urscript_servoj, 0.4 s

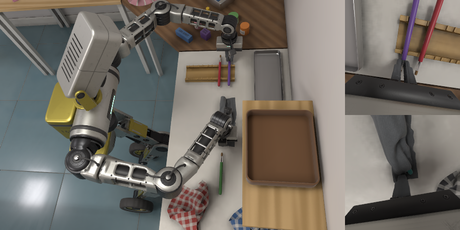R joints 83 12 -95 73 84 -80 -28, 504 -21 15, 4 1 -100, 100 -1 4, 0. L joints 84 55 -93 68 94 -81 -80, 518 397 32, 0 -7 -100, -100 4 0, 9. Torso joints 328. Base. Camera 549 -502 1222, -20 44 -88, 98 10 -17
servoj([1.4540, 0.2048, -1.6620, 1.2662, 1.4690, -1.4019, -0.4842]) # right
rq_move(255) # right
servoj([1.4727, 0.9590, -1.6286, 1.1817, 1.6370, -1.4096, -1.3957]) # left
rq_move(235) # left
set_torso([0.328])
set_base([0.000, 0.000, 0.0000])

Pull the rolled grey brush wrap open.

servoj([1.4506, 0.2039, -1.6664, 1.2630, 1.4665, -1.4020, -0.4852]) # right
rq_move(249) # right
servoj([1.4704, 0.9537, -1.6273, 1.1688, 1.6434, -1.4148, -1.4038]) # left
rq_move(209) # left
